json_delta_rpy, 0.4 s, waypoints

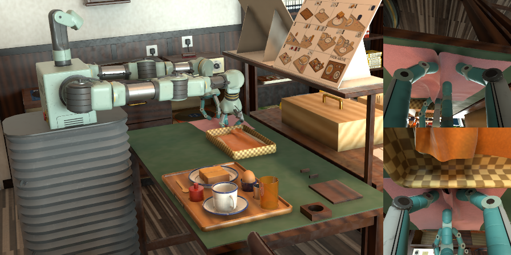R 686 -20 20, 3 34 -94, -84 52 16, 34, tips 0 -24 147, 23 13 146, -22 13 147. L 697 155 20, 3 -38 -92, 80 57 -20, 34, tips 0 25 147, 22 -13 147, -22 -12 147. Base. Camera -202 -2000 702, 32 90 -30, 93 -36 -6

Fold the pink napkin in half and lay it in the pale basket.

{"right": {"position": {"x": 0.2, "y": -2.4, "z": -1.4}, "rotation": {"roll": 0.0, "pitch": -0.1, "yaw": 0.0}, "grip": 0.08, "thumb": {"thumb_x": 0.0, "thumb_y": 12.6, "thumb_z": -5.2}, "index": {"index_x": -14.6, "index_y": -7.7, "index_z": -6.0}, "middle": {"middle_x": 15.2, "middle_y": -8.9, "middle_z": -6.2}}, "left": {"position": {"x": -8.9, "y": 2.5, "z": -4.1}, "rotation": {"roll": -0.2, "pitch": 0.3, "yaw": 0.0}, "grip": 0.00, "thumb": {"thumb_x": 0.0, "thumb_y": -22.3, "thumb_z": -9.5}, "index": {"index_x": -25.3, "index_y": 15.1, "index_z": -14.1}, "middle": {"middle_x": 25.2, "middle_y": 14.8, "middle_z": -14.2}}, "base": {"forward": -0.1, "left": -0.1, "turn_left": 0.0}}
